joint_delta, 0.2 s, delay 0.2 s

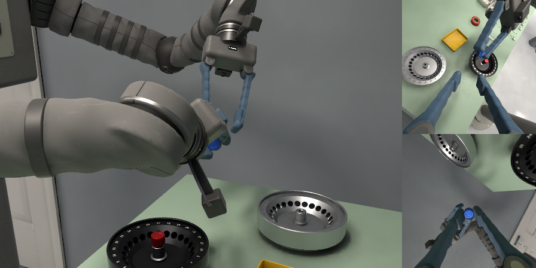R joints 66 29 -65 65 -71 80 -145, 625 -17 196, -10 93 -36, -69 -33 -64, 20. L joints 59 33 -46 92 114 -97 19, 606 80 204, 14 -62 -78, -85 -48 22, 38. Camera 851 -579 407, -38 87 -31, 92 40 0

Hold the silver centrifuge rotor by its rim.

R613456387483367507624480 L520477427545320471524500
